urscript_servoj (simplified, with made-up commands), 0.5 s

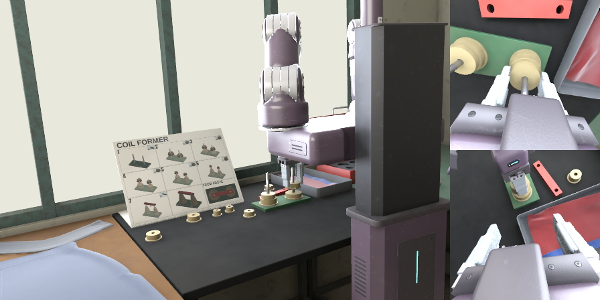R joints 26 52 4 128 -106 -41 -4, 338 -165 148, 6 68 -73, 99 -11 -2, 93. L joints -36 27 61 73 -1 18 42, 346 -21 71, 1 0 -100, 9 -100 0, 49. Torso joints 785. Base. Camera -832 747 460, 90 -39 -18, -41 -91 -7
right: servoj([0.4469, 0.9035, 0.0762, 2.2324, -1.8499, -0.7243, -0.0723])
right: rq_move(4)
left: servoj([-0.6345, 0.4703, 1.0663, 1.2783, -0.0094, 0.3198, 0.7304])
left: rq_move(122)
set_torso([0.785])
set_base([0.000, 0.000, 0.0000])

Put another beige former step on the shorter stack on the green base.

left: servoj([-0.6345, 0.5121, 1.0693, 1.2516, -0.0099, 0.3002, 0.7308])
left: rq_move(149)
